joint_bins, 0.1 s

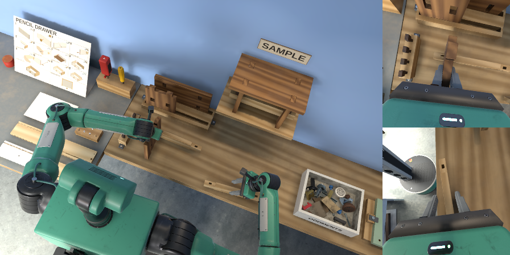R joints -6 61 6 109 -85 91 -76, 430 -421 74, -2 55 -84, 100 4 1, 45. L joints 68 22 -77 114 -133 98 80, 542 9 135, 43 -3 -90, -6 -100 0, 18. Torso joints 685. Base. Camera -134 -253 1541, 48 6 -88, 29 -95 9

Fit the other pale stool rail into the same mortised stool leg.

128 128 128 128 128 128 128 104 128 128 128 128 128 128 128 0 128 128 128 128
